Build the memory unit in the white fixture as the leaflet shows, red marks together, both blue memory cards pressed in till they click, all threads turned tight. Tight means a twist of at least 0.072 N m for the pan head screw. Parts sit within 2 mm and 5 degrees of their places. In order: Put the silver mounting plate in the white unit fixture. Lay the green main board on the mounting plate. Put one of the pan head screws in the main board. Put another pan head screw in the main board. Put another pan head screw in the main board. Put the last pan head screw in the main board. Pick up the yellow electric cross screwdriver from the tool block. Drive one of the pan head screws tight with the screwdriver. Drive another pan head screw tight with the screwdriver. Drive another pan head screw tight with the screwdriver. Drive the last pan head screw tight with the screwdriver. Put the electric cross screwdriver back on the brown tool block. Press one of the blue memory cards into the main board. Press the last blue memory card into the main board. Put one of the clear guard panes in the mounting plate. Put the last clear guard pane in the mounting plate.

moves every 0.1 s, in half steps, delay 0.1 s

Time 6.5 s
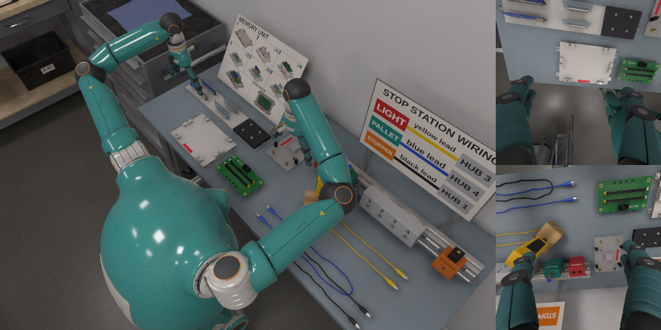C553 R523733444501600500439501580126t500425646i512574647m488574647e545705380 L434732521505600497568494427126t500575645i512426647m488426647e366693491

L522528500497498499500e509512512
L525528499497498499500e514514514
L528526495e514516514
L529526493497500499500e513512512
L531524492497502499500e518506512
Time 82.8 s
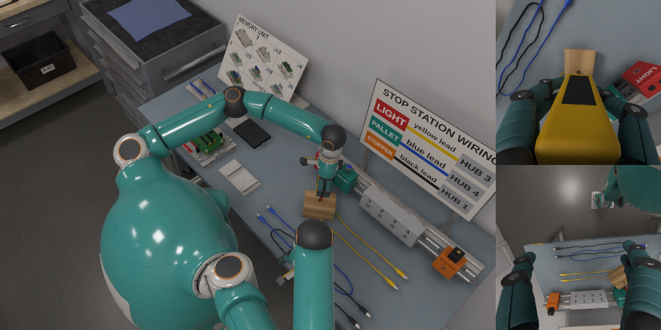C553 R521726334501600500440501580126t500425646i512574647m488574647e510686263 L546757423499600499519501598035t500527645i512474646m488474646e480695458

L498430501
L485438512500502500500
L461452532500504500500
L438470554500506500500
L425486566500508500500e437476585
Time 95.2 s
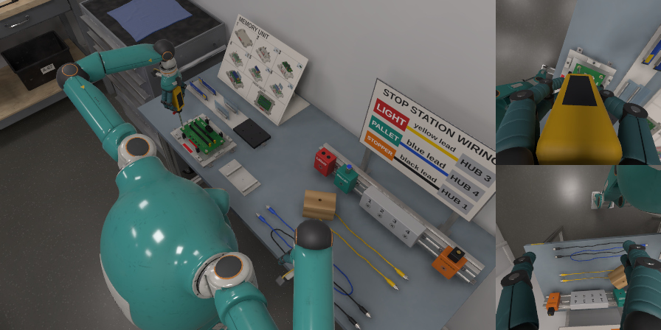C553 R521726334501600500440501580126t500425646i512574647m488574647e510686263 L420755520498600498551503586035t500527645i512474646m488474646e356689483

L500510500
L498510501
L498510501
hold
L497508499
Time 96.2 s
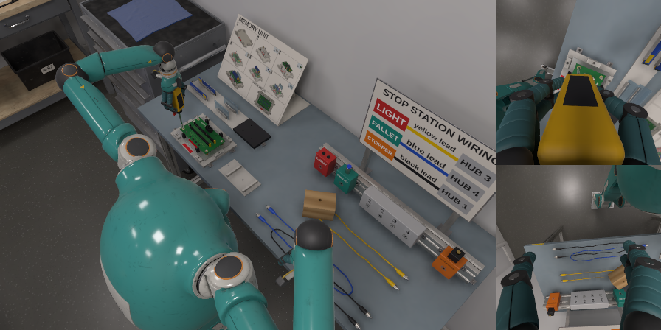C553 R521726334501600500440501580126t500425646i512574647m488574647e510686263 L420755519499600498551502586035t500527645i512474646m488475646e356689483

hold
hold
L497508499
hold
hold
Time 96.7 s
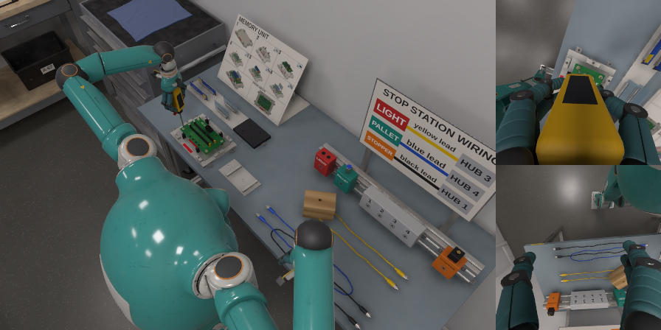C553 R521726334501600500440501580126t500425646i512574647m488574647e510686263 L420755520499600499551502586035t500527645i512474646m488475646e356689482

L500508500
hold
Lt500469487i500525491
hold
L497508499
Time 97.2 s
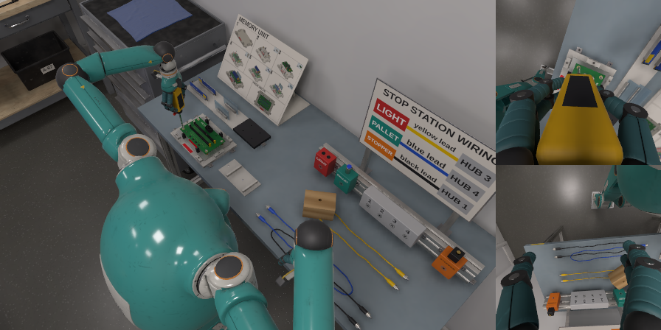C553 R521726334501600500440501580126t500425646i512574647m488574647e510686263 L420756520499600499551502586035t500527645i512474646m488475646e356689483

hold
hold
hold
L500510500
hold
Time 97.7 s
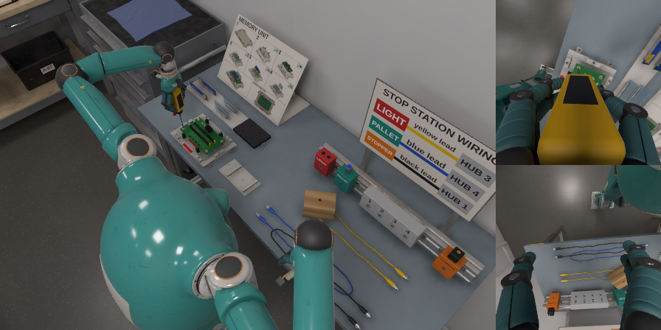C553 R521726334501600500440501580126t500425646i512574647m488574647e510686263 L420756519499600499551502586035t500527645i512474646m488475646e356689482

L500506500
hold
hold
L498506501
L498508501
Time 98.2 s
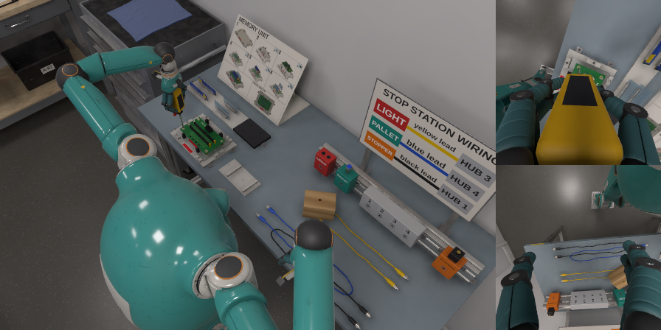C553 R521726334501600500440501580126t500425646i512574647m488574647e510686263 L420756519499600499551502586035t500527645i512474646m488475646e356689483

hold
hold
hold
hold
hold
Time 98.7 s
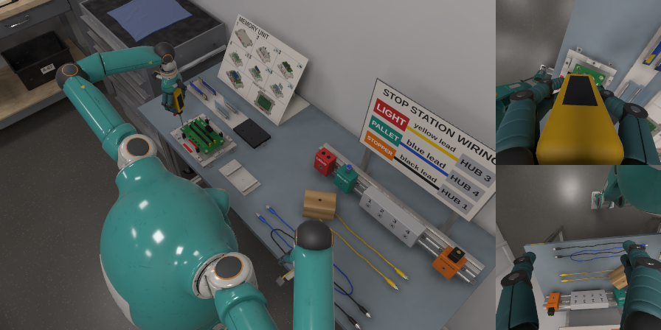C553 R521726334501600500440501580126t500425646i512574647m488574647e510686263 L420756520499600499551502586035t500527645i512474646m488475646e356689483

L498508501
hold
hold
L499508498
hold
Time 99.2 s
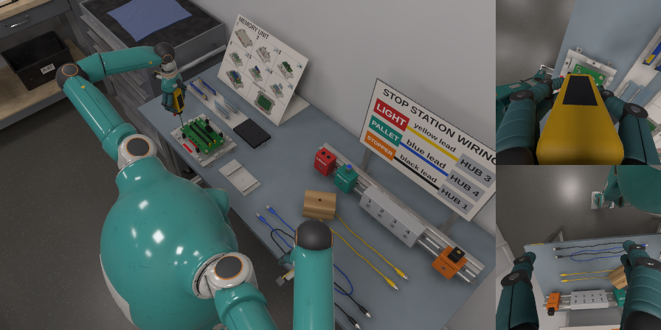C553 R521726334501600500440501580126t500425646i512574647m488574647e510686263 L420757520499600499551502586035t500527645i512474646m488475646e356689483

hold
L498508501
hold
hold
hold
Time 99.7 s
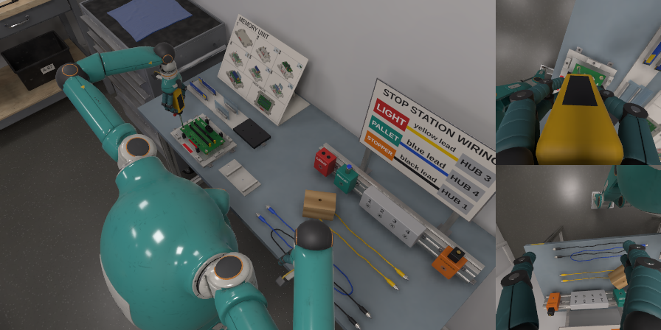C553 R521726334501600500440501580126t500425646i512574647m488574647e510686263 L420757519499600499551502586035t500527645i512474646m488475646e356689483

hold
L498508501
hold
hold
hold
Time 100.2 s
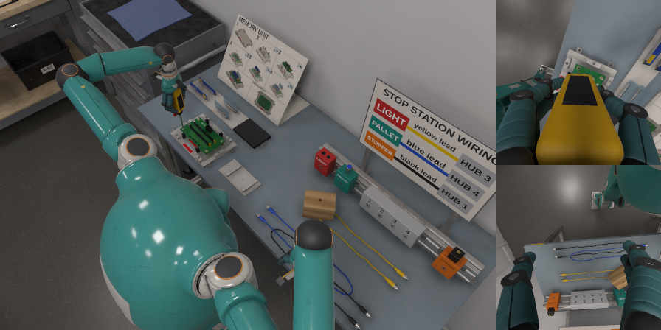C553 R521726334501600500440501580126t500425646i512574647m488574647e510686263 L420757520499600499551502586035t500527645i512474646m488475646e356689483

L500508500
hold
hold
hold
hold
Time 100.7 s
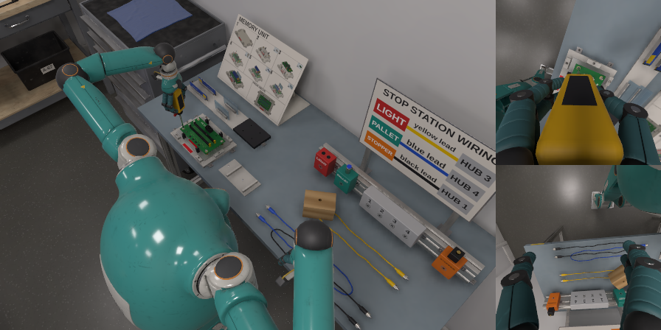C553 R521726334501600500440501580126t500425646i512574647m488574647e510686263 L420757520499600499550502586035t500527645i512474646m488475646e356689483

hold
hold
hold
L497508499498500501500
L497506499498494501500
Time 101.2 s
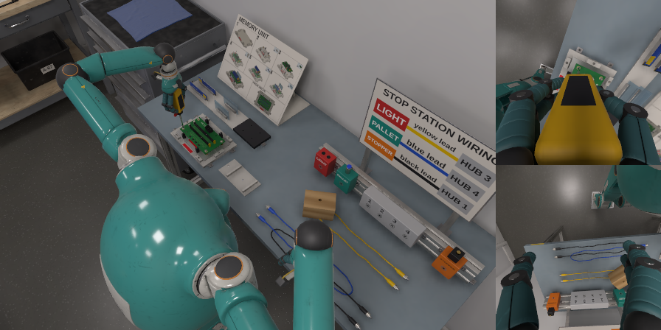C553 R521726334501600500440501580126t500425646i512574647m488574647e510686263 L420757520499600499549502587035t500527645i512474646m488475646e356689483

L498504501500490500500
L498502501500488500500
L499496498500492500500
L499488498500496500500
L503468501
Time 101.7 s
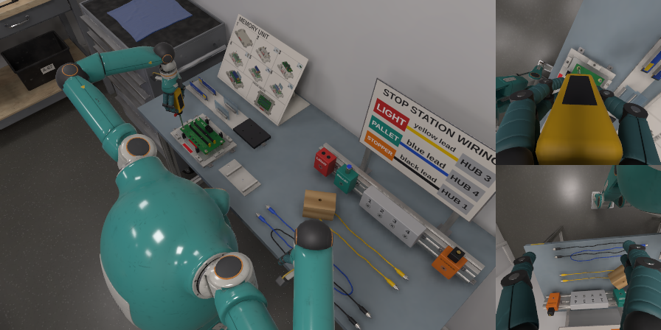C553 R521726334501600500440501580126t500425646i512574647m488574647e510686263 L420757519499600498541502591035t500527645i512474646m488475646e356689482

L507454506
L531464524498508501500
L554480545498514501500
L563498553500516500500
L558508548501514502500
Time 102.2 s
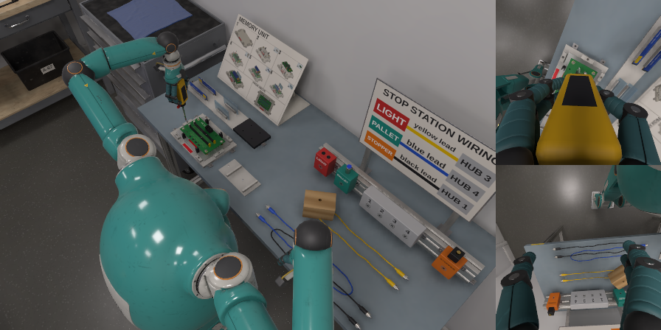C553 R521726334501600500440501580126t500425646i512574647m488574647e510686263 L426749524499600497545503589035t500527645i512474646m488475646e362690488

L537516529500510500500
L515520511
L501516502502500499500
L500508500
hold
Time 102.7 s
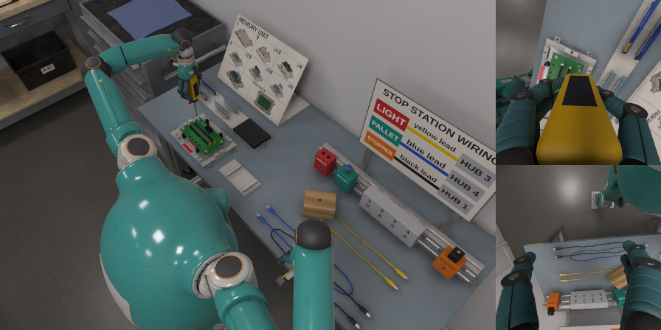C553 R521726334501600500440501580126t500425646i512574647m488574647e510686263 L434753531499600497552503586035t500527645i512474646m488475646e370692494

hold
hold
hold
L500502500
L500510500
L502516499
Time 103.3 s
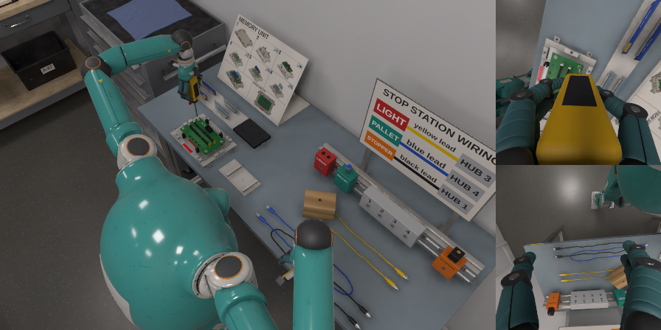C553 R521726334501600500440501580126t500425646i512574647m488574647e510686263 L434754531499600498551502586035t500527645i512474646m488475646e370692494

L501514497
L499512498
hold
hold
hold
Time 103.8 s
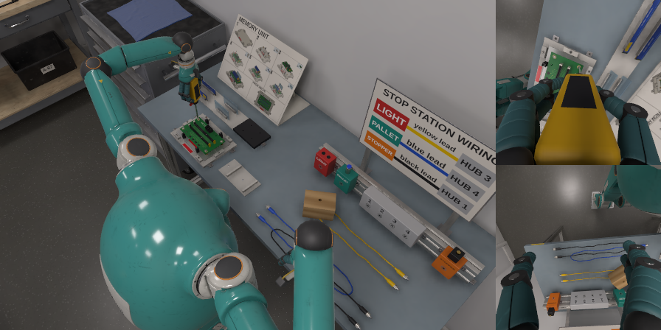C553 R521726334501600500440501580126t500425646i512574647m488574647e510686263 L435755531499600498551502586035t500527645i512474646m488475646e370693494

L497510499498500501500
L497508499
hold
hold
hold
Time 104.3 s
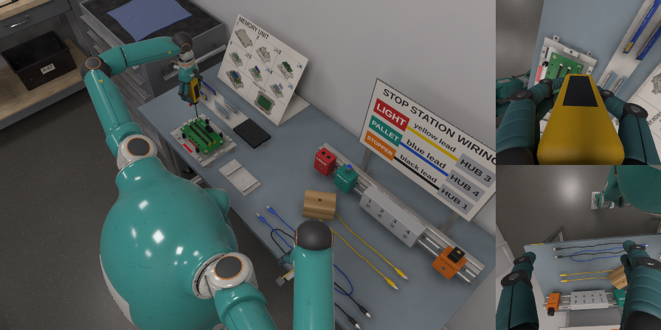C553 R521726334500600500440501580126t500425646i512574647m488574647e510686263 L435756531500600498551502586035t500527645i512474646m488475646e370693494

L498508501
hold
hold
L497510499
hold
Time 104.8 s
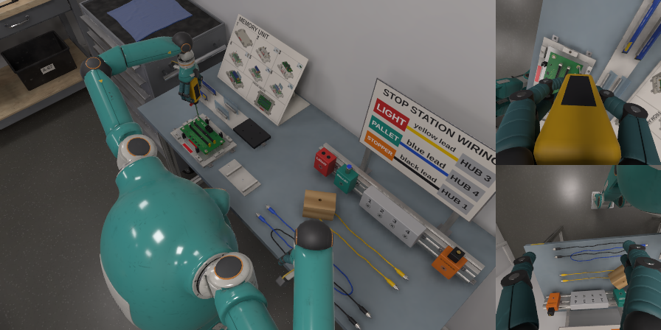C553 R521726334501600500440501580126t500425646i512574647m488574647e510686263 L435756531500600498551501586035t500527645i512474646m488475646e370693494

hold
hold
hold
hold
hold
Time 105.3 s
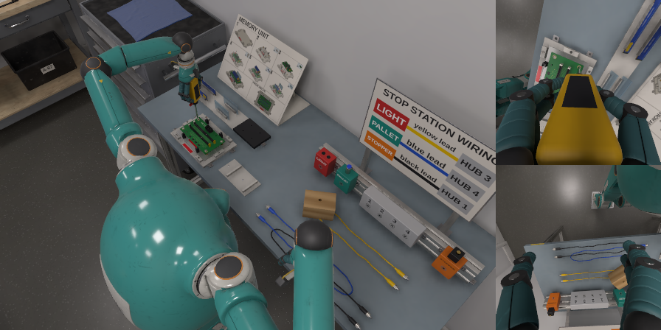C553 R521726334501600500440501580126t500425646i512574647m488574647e510686263 L435756531500600498551502586035t500527645i512474646m488475646e370693494

hold
hold
hold
L497510499
hold
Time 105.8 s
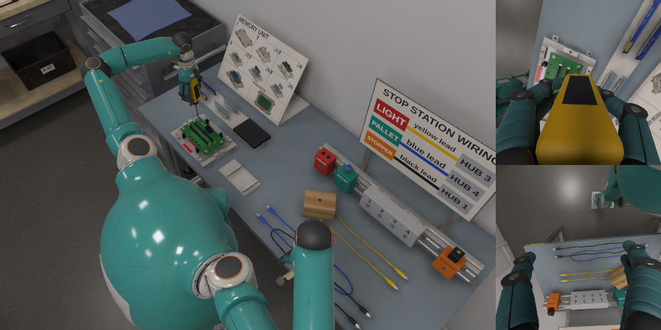C553 R521726334501600500440501580126t500425646i512574647m488574647e510686263 L435756531500600498551502586035t500527645i512474646m488475646e370693494

hold
hold
hold
hold
hold
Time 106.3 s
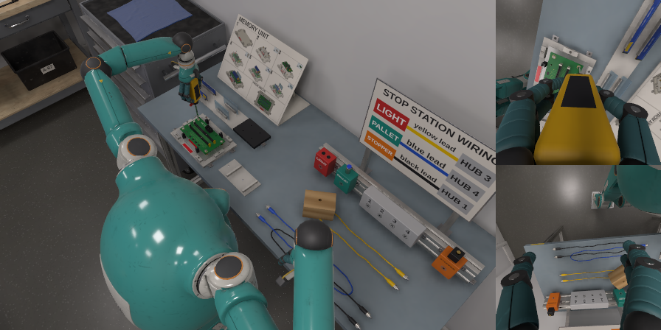C553 R521726334501600500440501580126t500425646i512574647m488574647e510686263 L435756531500600498551502586035t500527645i512474646m488475646e370693494

hold
hold
hold
L498510501
hold
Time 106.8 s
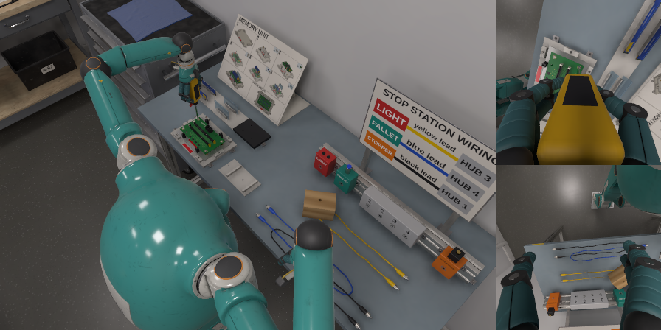C553 R521726334501600500440501580126t500425646i512574647m488574647e510686263 L435756531500600498551502586035t500527645i512474646m488475646e370693494

hold
hold
hold
hold
L497510499
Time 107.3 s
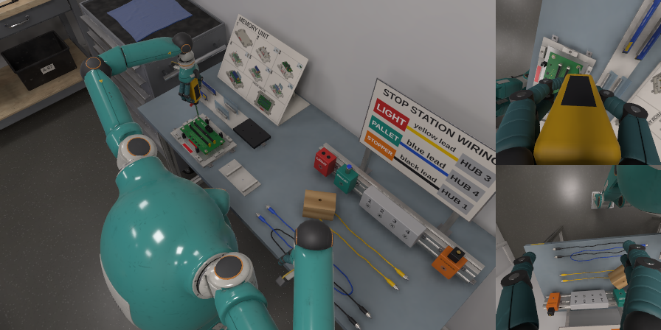C553 R521726334501600500440501580126t500425646i512574647m488574647e510686263 L435756531500600498551501586035t500527645i512474646m488475646e370693494

hold
hold
hold
hold
hold
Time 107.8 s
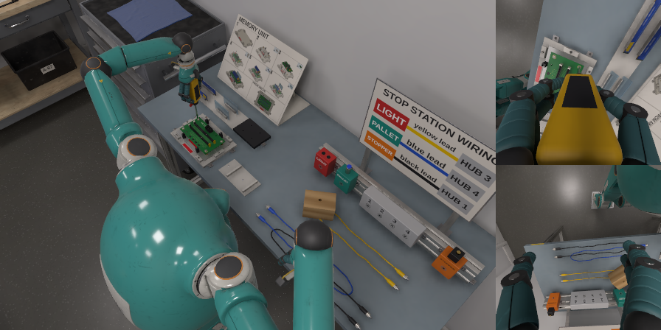C553 R521726334501600500440501580126t500425646i512574647m488574647e510686263 L435756531500600498551502586035t500527645i512474646m488475646e370693494

hold
hold
hold
L498510501
hold
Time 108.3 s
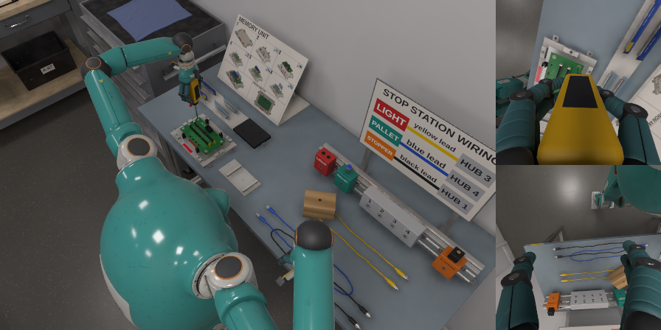C553 R521726334501600500440501580126t500425646i512574647m488574647e510686263 L435756531499600498551502586035t500527645i512474646m488475646e370693494

hold
hold
hold
hold
hold
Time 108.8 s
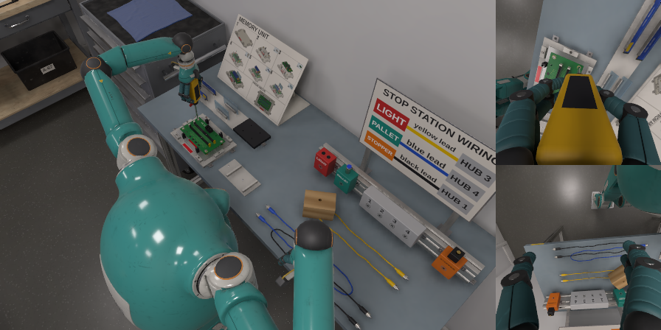C553 R521726334501600500440501580126t500425646i512574647m488574647e510686263 L435756531500600498551502586035t500527645i512474646m488475646e370693494

hold
hold
hold
hold
hold
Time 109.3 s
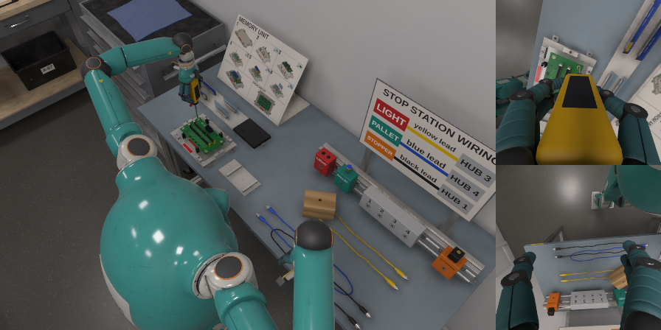C553 R521726334501600500440501580126t500425646i512574647m488574647e510686263 L435756531500600498551502586035t500527645i512474646m488475646e370693494

hold
Li500524492m500526490
hold
hold
hold
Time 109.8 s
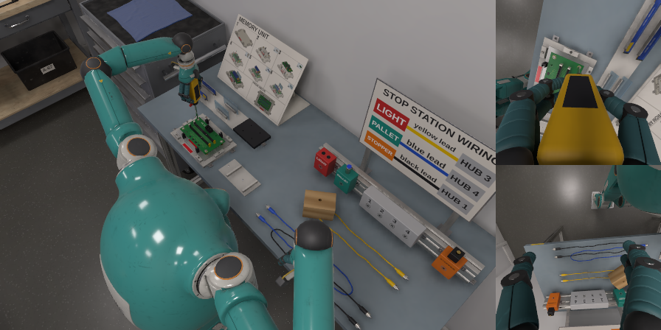C553 R521726334501600500440501580126t500425646i512574647m488574647e510686263 L435756531500600498551502586035t500527645i512474646m488475646e370693494

hold
hold
hold
hold
hold
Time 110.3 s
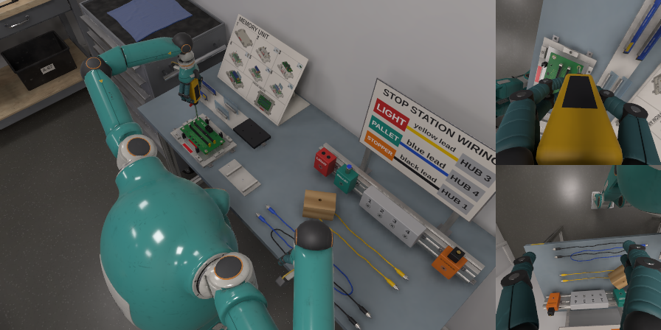C553 R521726334501600500440501580126t500425646i512574647m488574647e510686263 L435756531500600498551502586035t500527645i512474646m488475646e370693494

hold
hold
hold
L498510501500494500500
L498508501500488500500
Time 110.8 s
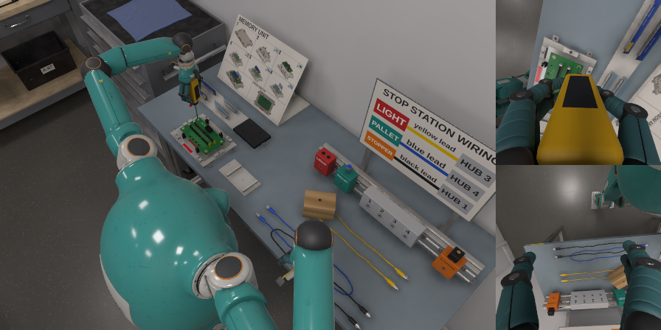C553 R521726334501600500440501580126t500425646i512574647m488574647e510686263 L435756531500600498551502586035t500527645i512474646m488475646e370693494

L498506501498486501500
L500504500498486501500
L500500500500488500500
L499492498
L499484498500504500500
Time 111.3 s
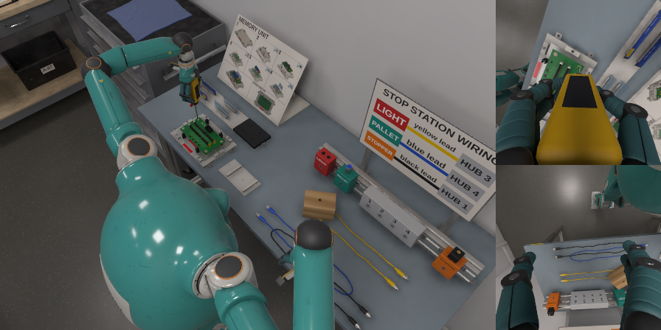C553 R521726334501600500440501580126t500425646i512574647m488574647e510686263 L435756531500600498541502591035t500527645i512474646m488475646e370693494

L500478500500512500500
L500488500500516500500
L500498500500516500500
L500502500500510500500
L500502500500504500500
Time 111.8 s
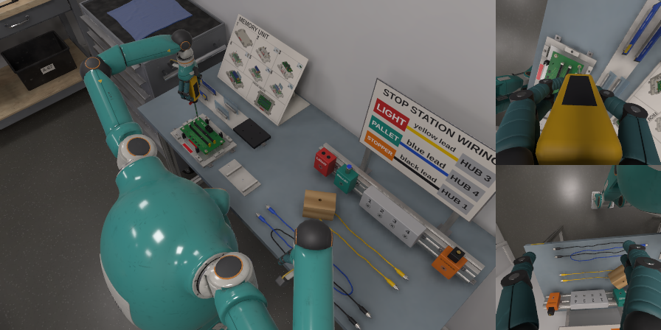C553 R521726334501600500440501580126t500425646i512574647m488574647e510686263 L435753531500600498549502587035t500527645i512474646m488475646e370692494

L500500500
hold
hold
L502504499
L500512500
L499516498
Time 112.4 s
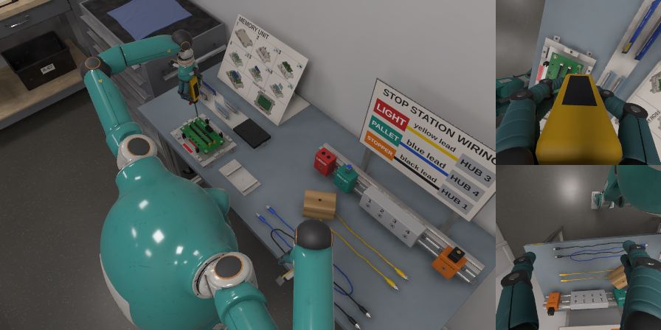C553 R521726334501600500440501580126t500425646i512574647m488574647e510686263 L435754531500600498551502586035t500527645i512474646m488475646e370692494

L499512498
L500508500
L500510500
L500510500
L499510498
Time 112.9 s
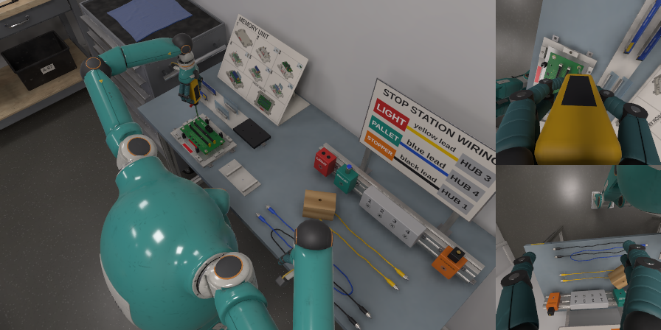C553 R521726334501600500440501580126t500425646i512574647m488574647e510686263 L435757531500600498551502586035t500527645i512474646m488475646e370693494

hold
hold
hold
hold
L500508500
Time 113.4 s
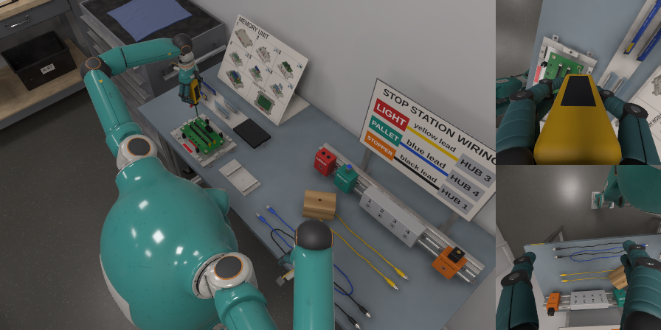C553 R521726334500600500440501580126t500425646i512574647m488574647e510686263 L435757531500600498550502586035t500527645i512474646m488475646e370693494

hold
hold
hold
hold
hold
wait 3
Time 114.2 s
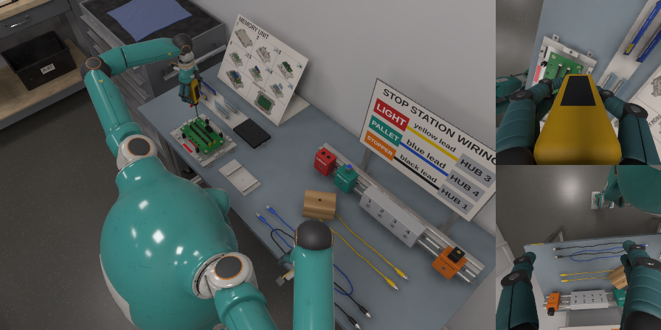C553 R521726334501600500440501580126t500425646i512574647m488574647e510686263 L435757531500600498549502587035t500527645i512474646m488475646e370693494

hold
hold
L499510498
hold
hold
L499508498
hold
hold
hold
hold
L500510500
hold
hold
hold
hold
L499508498
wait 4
L500510500
hold
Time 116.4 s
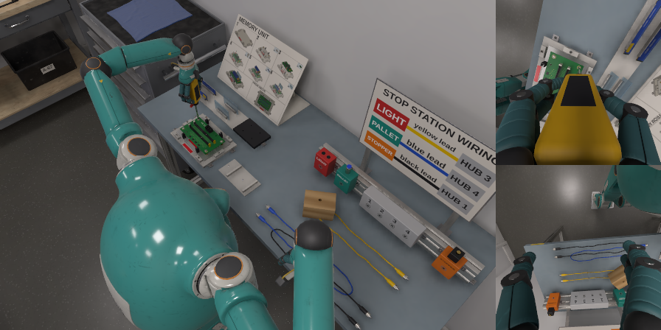C553 R521726334501600500440501580126t500425646i512574647m488574647e510686263 L435757531500600498550502587035t500527645i512474646m488475646e370693494

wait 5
L497508499
hold
hold
L499510498
hold
hold
L500510500499504503500
hold
hold
L497508499
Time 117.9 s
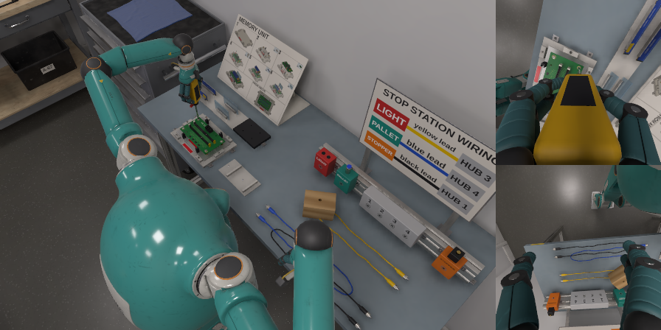C553 R521726334501600500440501580126t500425646i512574647m488574647e510686263 L435757531499600498550502586035t500527645i512474646m488475646e370693494

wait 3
L500510500
hold
hold
L499508498498498501500
L497506499498490501500
L497506499498486501500
L499502498500486500500
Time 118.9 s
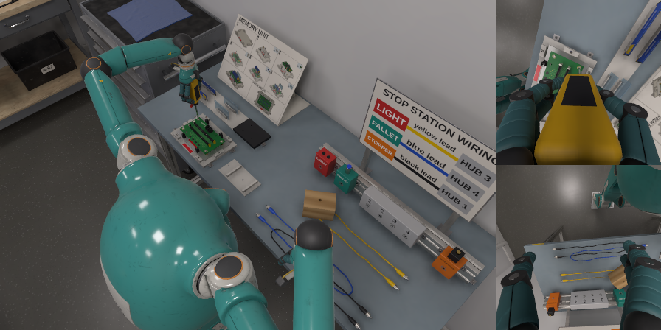C553 R521726334501600500440501580126t500425646i512574647m488574647e510686263 L435757531500600498547502588035t500527645i512474646m488475646e370693494

L499496498
L499484498498496501500
L500462496
L504450483500500500500
L513464452500504500500
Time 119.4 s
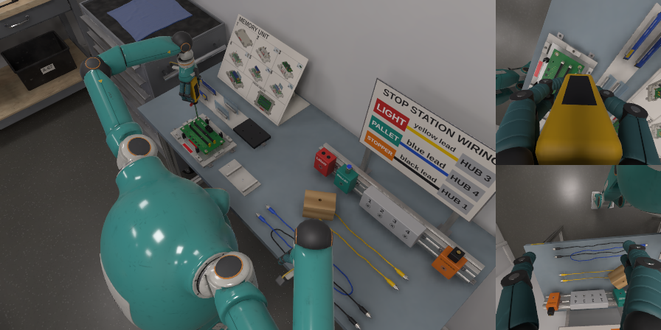C553 R521726334501600500440501580126t500425646i512574647m488574647e510686263 L435754531500600498540502591035t500527645i512474646m488475646e370692494

L520486419500508500500
L525496404500510500500
L526498402498508501500
L528498401498508501500
L526500402498508501500
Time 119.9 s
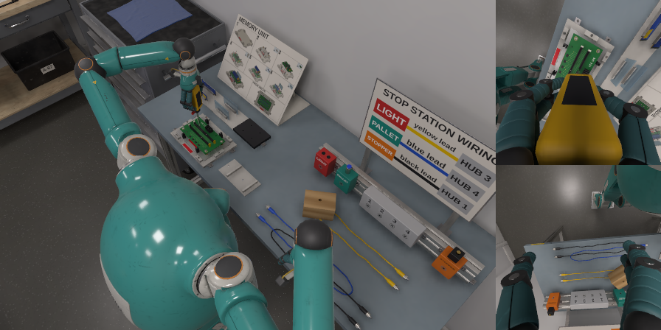C553 R521726334501600500440501580126t500425646i512574647m488574647e510686263 L439749511499600498546502589035t500527645i512474646m488475646e367690492

L524504407498508501500
L520508419498508501500
L512516448
L506522478
L502518495
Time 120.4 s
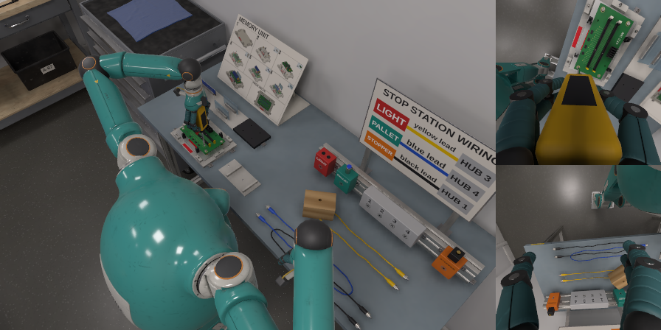C553 R521726334501600500440501580126t500425646i512574647m488574647e510686263 L445751489498600498552502586035t500527645i512474646m488475646e370691494

hold
L500502500
hold
hold
hold
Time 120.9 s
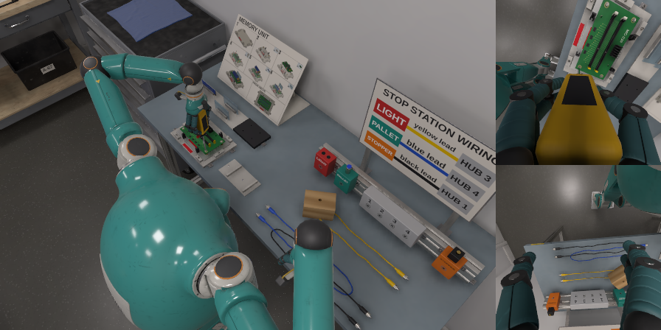C553 R521726334501600500440501580126t500425646i512574647m488574647e510686263 L445754488499600498552503586035t500527645i512474646m488475646e371691494

L500502500
L500510500502500499500
L500514500
L500512500
L500508500
L500510500
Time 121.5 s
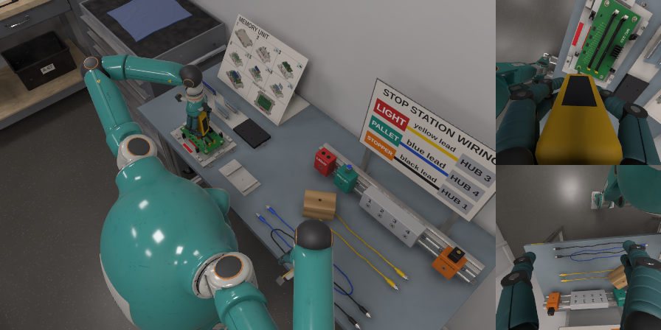C553 R521726334501600500440501580126t500425646i512574647m488574647e510686263 L445756488499600499552502586035t500527645i512474646m488475646e371691494

hold
hold
L498508501
L498506501
hold
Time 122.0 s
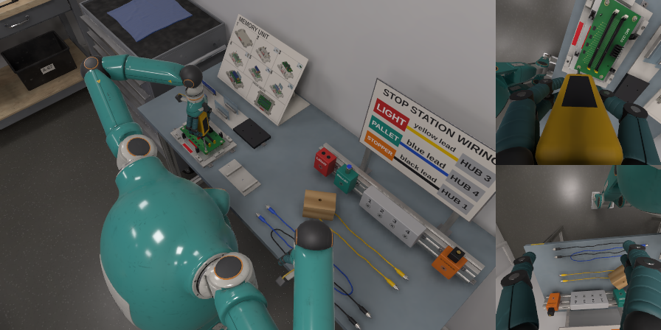C553 R521726334500600500440501580126t500425646i512574647m488574647e510686263 L445756488499600499552502586035t500527645i512474646m488475646e371692494

hold
hold
hold
L500508500
hold
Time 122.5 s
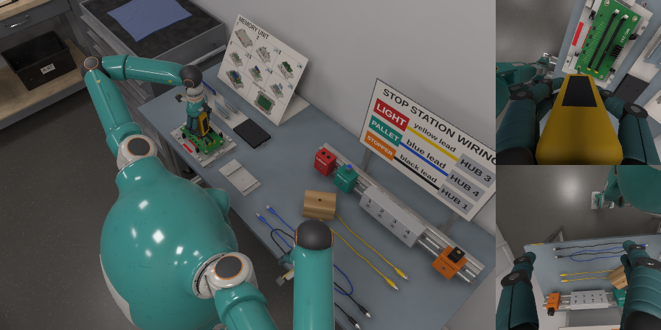C553 R521726334501600500440501580126t500425646i512574647m488574647e510686263 L445756488499600499552502586035t500527645i512474646m488475646e371692494

hold
hold
hold
hold
hold
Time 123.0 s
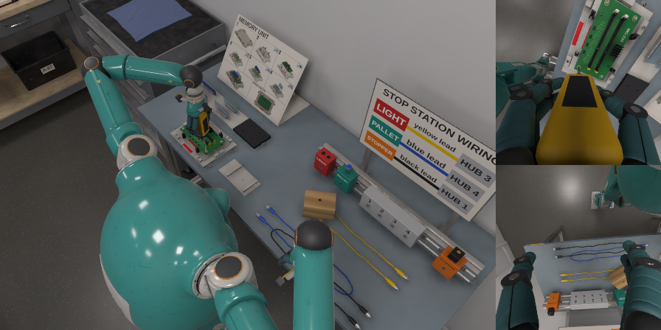C553 R521726334501600500440501580126t500425646i512574647m488574647e510686263 L445756488499600499552502586035t500527645i512474646m488475646e371692494

hold
hold
L497508499
hold
hold
